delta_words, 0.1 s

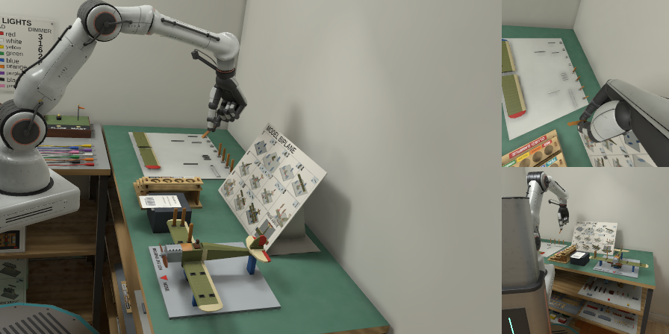R -43 572 1721, -22 94 -27, 52 35 78, 0, tips 21 56 176, 23 77 178, 9 64 89, -15 61 79, -31 60 72. Base. Camera 793, 6 38 92, 99 -16 0

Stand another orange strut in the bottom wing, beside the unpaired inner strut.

R left 2 down 1 near 44 tipnear 5 cw 9 tipleft 2t502516495i503484494m500500501r500500500l501500500 B500500500
